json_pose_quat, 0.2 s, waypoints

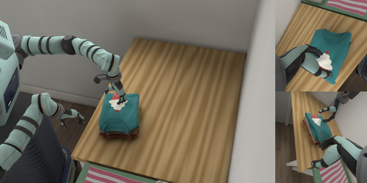R 455 -186 160, -9 -4 -99, 91 40 -10, 49, tips 13 9 104, 18 70 105, 4 70 105. L 608 -17 149, -48 22 -85, -77 37 53, 60, tips 13 -3 105, 18 -75 105, 3 -76 105. Base. Camera 853 -998 1211, -9 69 -72, 100 6 -7
{"right": {"position": [0.455, -0.186, 0.160], "rotation": [0.028, -0.546, -0.836, 0.041], "gripper": 0.049, "thumb": [0.013, 0.009, 0.104], "index": [0.018, 0.070, 0.105], "middle": [0.004, 0.070, 0.105]}, "left": {"position": [0.608, -0.017, 0.149], "rotation": [0.147, 0.513, -0.814, -0.230], "gripper": 0.060, "thumb": [0.013, -0.003, 0.105], "index": [0.018, -0.075, 0.105], "middle": [0.003, -0.076, 0.105]}, "base": [0.000, 0.000, 0.000]}

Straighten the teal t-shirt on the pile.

{"right": {"position": [0.459, -0.185, 0.159], "rotation": [0.033, -0.543, -0.838, 0.046], "gripper": 0.048, "thumb": [0.012, 0.008, 0.104]}, "left": {"position": [0.612, -0.017, 0.147], "rotation": [0.146, 0.510, -0.816, -0.231], "gripper": 0.059, "middle": [0.004, -0.076, 0.105]}, "base": [-0.009, 0.000, 0.000]}
